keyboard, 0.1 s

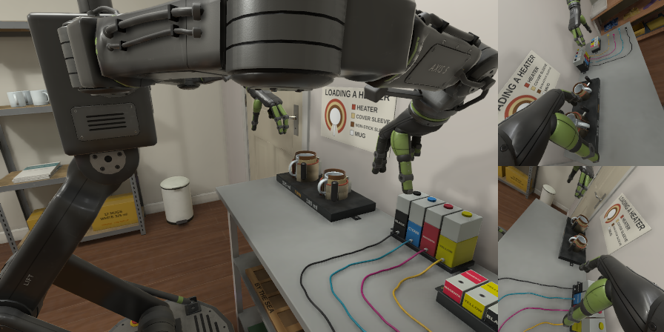R 265 202 491, 0 100 -1, 0 1 100, 93, tips 15 -8 124, 23 98 127, 6 102 126, -10 40 66, -21 39 59. L 52 175 878, 0 100 -1, -78 0 63, 96, tips 15 10 124, 24 -103 125, 6 -104 126, -10 -40 66, -21 -39 60. Base. Camera 394, -2 32 95, 100 5 0

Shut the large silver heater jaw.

esc
